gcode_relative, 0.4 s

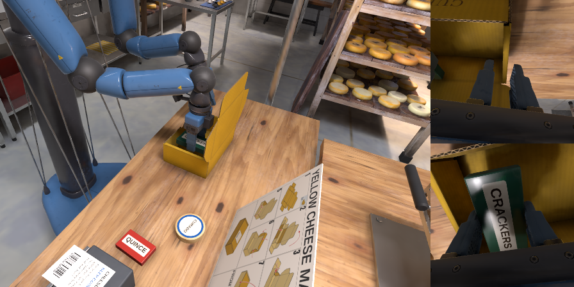R 530 -43 77, 0 0 -100, 7 100 0, 59. L 502 127 122, 45 -7 -89, 22 98 3, 26. Base. Camera 770 -690 643, -20 75 -63, 93 36 13

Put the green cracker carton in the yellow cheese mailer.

T1 G91 G1 X0.2 Y-0.1 Z-49.4 A0.0 B0.0 C0.0 S57.0
